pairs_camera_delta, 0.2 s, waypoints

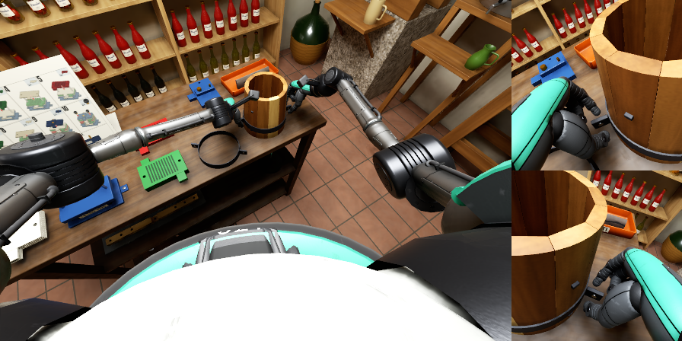R 122 -240 768, -32 52 79, -34 -84 42, 14, tips 15 27 124, 15 68 125, 7 44 68, -10 41 61, -21 40 56. L -59 -182 739, 30 31 90, 34 85 -41, 14, tips 15 -27 124, 15 -69 125, 7 -44 69, -10 -41 61, -22 -40 55. Base. Head -8 62. Camera 1459, 0 -47 -89

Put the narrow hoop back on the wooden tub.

R: position x=+0 y=+0 z=+0 grip=+2 thumb thumb_x=+0 thumb_y=-1 thumb_z=+0 index index_x=+0 index_y=+0 index_z=+0 middle middle_x=+0 middle_y=+0 middle_z=+2 ring ring_x=+0 ring_y=+0 ring_z=+2 little little_x=+1 little_y=+0 little_z=+2 | L: position x=+0 y=+0 z=+0 grip=+1 thumb thumb_x=+0 thumb_y=+1 thumb_z=+1 index index_x=+0 index_y=+0 index_z=+0 middle middle_x=+0 middle_y=+0 middle_z=+2 ring ring_x=+0 ring_y=+0 ring_z=+3 little little_x=+0 little_y=+0 little_z=+2 | base forward=+0 left=+0 turn_left=+0.0
